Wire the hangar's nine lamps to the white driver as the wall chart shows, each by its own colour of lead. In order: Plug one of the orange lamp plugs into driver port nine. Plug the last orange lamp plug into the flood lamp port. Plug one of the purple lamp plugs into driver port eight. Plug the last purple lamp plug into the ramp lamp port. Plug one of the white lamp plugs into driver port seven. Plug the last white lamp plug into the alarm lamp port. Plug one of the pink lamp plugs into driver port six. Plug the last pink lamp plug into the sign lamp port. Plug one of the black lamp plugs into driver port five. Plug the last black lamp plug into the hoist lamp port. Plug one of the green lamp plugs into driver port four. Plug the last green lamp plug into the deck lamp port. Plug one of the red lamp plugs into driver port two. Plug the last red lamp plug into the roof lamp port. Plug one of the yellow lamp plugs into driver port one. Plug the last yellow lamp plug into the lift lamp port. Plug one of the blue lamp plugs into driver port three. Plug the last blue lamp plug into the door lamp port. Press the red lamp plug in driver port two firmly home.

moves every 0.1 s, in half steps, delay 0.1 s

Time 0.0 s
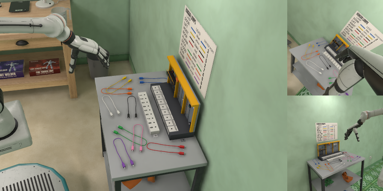C540 R446712560501600500589499545136t521485675i530648677m506649678r482650673l460647646e322643503

hold
Ri499500500m500498500
Ri497500500m500473498r500485502l500497502
Ri494500500m501437479r501441491l502469509
Ri493500499m502424446r502417458l509424494
Rm503447440r503432425l510415454
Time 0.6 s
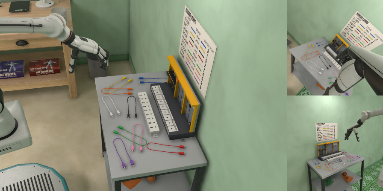C540 R446712560501600500589499545117t521484675i525648677m506598665r483605669l462625654e322643503

Rm502479459r502470436l506448436
R500500500l501487452
Rm500498491r501500492l500501482
Ri500501500m500500493r501500497l501502492
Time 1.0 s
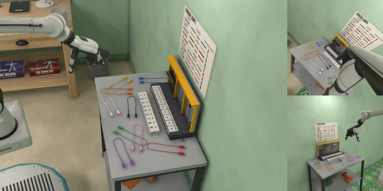C540 R446712560501600500589499545097t521484675i522643678m509562612r485557596l469554590e322643503

R502502500506502501500t500506501i500496500
R505508503514508503500t500511501i500490500l501501497
R507514508520512502500t500513501i500488500
R508516510524516503500t500513500i500489500
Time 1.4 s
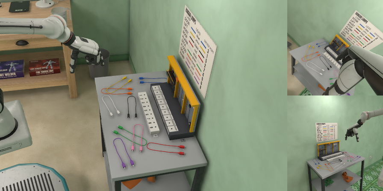C540 R447714561500600507591498541084t522493676i522635678m509562605r486557594l470556585e322643504

R510518512528518504500t500513500i500488500
R512520513530520504500t500512500i500488500
R512522513530520504500t500513500i500489500
R510520512528520504500t500512500i500488494
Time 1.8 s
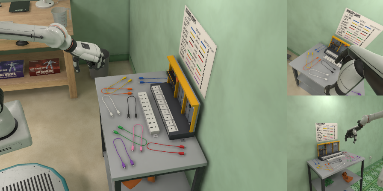C540 R449718565498596527596494527060t522509677i522620678m509562605r486557594l470556585e322643505

R511522515528522504500t500510498i500488487
R511522517528522504500t500509493i501488480
R517532524524522501500t500509485i501490485
R524544534517522495500t501508484i502490492
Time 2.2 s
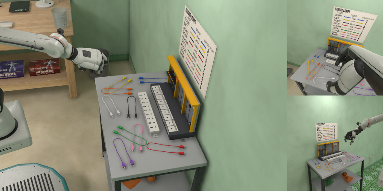C540 R451722569500589545599493513039t522522674i522604664m509562605r486557594l470556585e322642506

R526550540505512487500t500503491i502490498
R526548540488500477500t501506492i501495500
R524544540479494473500t501511495i500495500
R522540539477492473500i500497500
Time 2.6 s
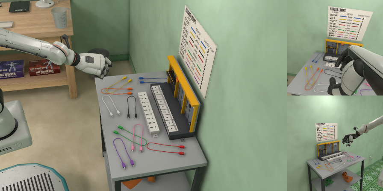C540 R459733578513588545598482505023t523532657i525592657m509562605r486557594l470556585e333641507

R523540538477490473500t501508499
R522540539477490473500t501503500
R525542546485498474500
R530550551492508478500t500502500
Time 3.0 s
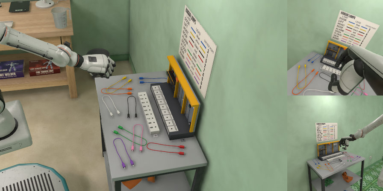C540 R465742586528591531593466516012t524542655i525590657m509562605r486557594l470556585e345641513

R527548547503520486500t500500499i500497499l500500499
R519538535513526497500t501505497i501493497m500500497r500501497l500500497
R515528526516530499500t500501499i500498499m500500501r500501500l500499500
R513526523516532501500t500500501i500502501m500500501l500500501
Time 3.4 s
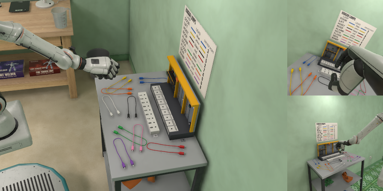C540 R471751594538588529591460503009t524544654i525587655m509562604r486557593l470556584e355642521

R513526523516532503500
R513526523514532503500
R515526524512532502500
R513526523510534502500
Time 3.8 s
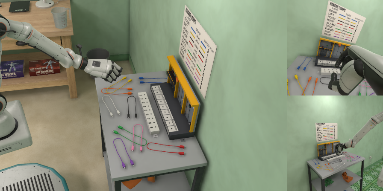C540 R474757599543585529590463475010t524544654i525589656m509562605r486558594l469556585e362646531

R513524523510534502500
R511522523510532502500
R512522521510532502500
R512522519510534502500
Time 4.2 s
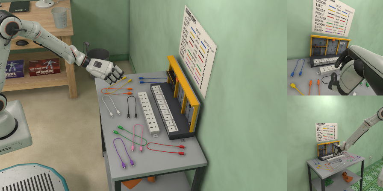C540 R478763604548584525581468450010t524544654i525589656m509562605r486558594l470556585e369651543

R514522521509534504500
R514522521509534504500
R512520519509532504500
R511518517511532504500
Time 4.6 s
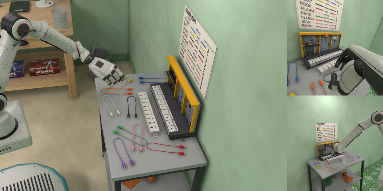C540 R481769609552584517563476426010t524544654i525589656m509562605r486558594l470556585e375662556

R511518517513532507500
R513520517513532507500
R513518517513530507500
R511516517512528509500
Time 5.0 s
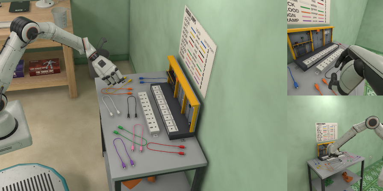C540 R484774613552585512543486411010t524544654i525589656m509562605r486558594l470556585e381671564

R509514514512526509500
R510514512510522508500
R509510508509518506500
R507508506509514506500
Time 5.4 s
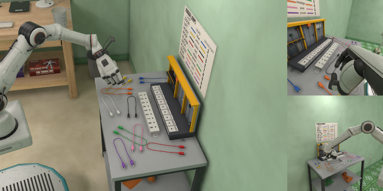C540 R485777616549587510528495404010t524544654i525589656m509562605r486558594l470556585e384677567

R503504503505508503500
hold
R498498500
hold
